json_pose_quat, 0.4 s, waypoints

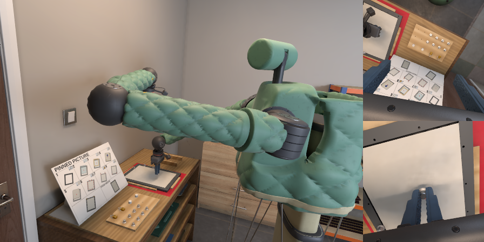R 635 -375 77, 0 0 -100, 20 98 0, 10. L 634 -97 511, 0 0 -100, 0 100 0, 110. Base. Camera 317 983 794, 13 -96 -25, -99 -15 6
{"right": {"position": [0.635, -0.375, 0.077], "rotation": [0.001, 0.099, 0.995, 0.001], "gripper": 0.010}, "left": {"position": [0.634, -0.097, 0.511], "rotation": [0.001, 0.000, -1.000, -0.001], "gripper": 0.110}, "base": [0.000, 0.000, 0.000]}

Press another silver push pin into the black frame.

{"right": {"position": [0.628, -0.482, 0.074], "rotation": [0.001, 0.099, 0.995, -0.001], "gripper": 0.000}, "left": {"position": [0.633, -0.097, 0.511]}}
